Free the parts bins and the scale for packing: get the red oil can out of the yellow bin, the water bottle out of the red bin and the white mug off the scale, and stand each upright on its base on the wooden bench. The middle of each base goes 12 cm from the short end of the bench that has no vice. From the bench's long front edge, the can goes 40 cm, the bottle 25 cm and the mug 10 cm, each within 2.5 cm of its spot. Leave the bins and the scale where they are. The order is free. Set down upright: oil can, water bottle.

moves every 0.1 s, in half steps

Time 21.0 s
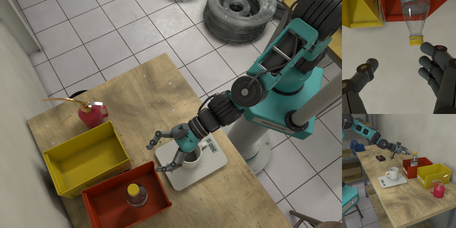C566 R493687297422543455550500414054t500464621i519534623m500533623r481533623

R495522437
R486518463500498500500
R489510484
R494504494
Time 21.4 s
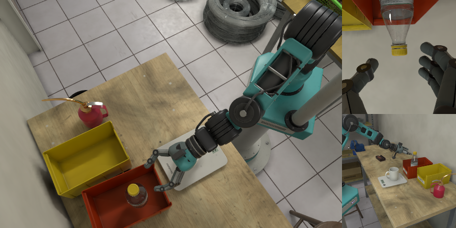C566 R491691288423543454551500414054t500464621i519534623m500533623r481533623

hold
hold
R490504494
R478510486
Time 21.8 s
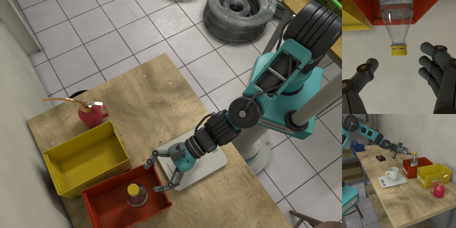C566 R490691287423543453552500414054t500464621i519534623m500533623r481533623

R463518476
R456522472t500502500i500498500m500499500r500498500
R456524472t500503500i500499500r500499500
R463520476t500507500i500497500m500496500r500496500
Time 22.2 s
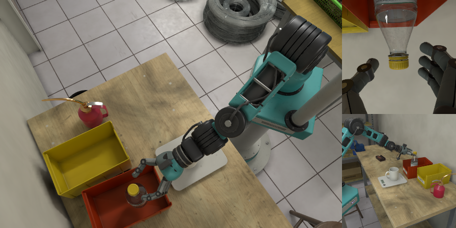C566 R481695282423543454551500414052t500466621i519533623m500533623r481533623

R471516482t500503500m500497500r500497500
R481510488t500502500m500499500r500499500
R490506496t500507499i500495499m500496499r500496499
R496502500t500501500i500499500m500499500r500499500
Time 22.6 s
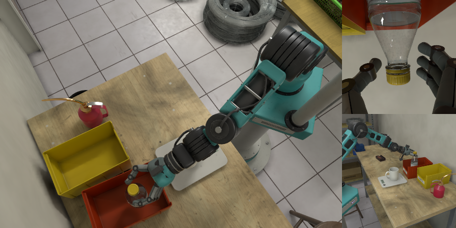C566 R477698279423543454552500414045t500470621i519530623m500530623r481530623

Ri500499500
Rt500501500i500499500m500499500r500499500
Rt500505500i500495500m500495500r500495500
Rt500508500i500491500m500492500r500491500
Rt500511500i500489500m500489500r500489500
